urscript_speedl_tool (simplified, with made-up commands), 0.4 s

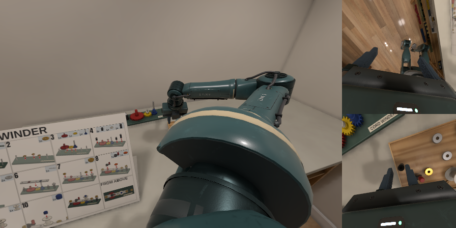R 13 407 534, -4 95 32, 99 1 10, 33. L -374 155 -242, 0 100 0, 41 0 91, 110. Base. Head -66 34. Camera 494, 0 56 83, 100 0 0

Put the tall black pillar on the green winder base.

right: speedl(in_tool([-0.006, 0.001, 0.012, 0.00, 0.00, 0.00]), a=5)
right: rq_move(178)
left: speedl(in_tool([0.000, 0.000, 0.000, 0.00, 0.00, 0.00]), a=5)
left: rq_move(0)
set_base([0.000, 0.000, 0.000])
set_head([0.00, 0.00])
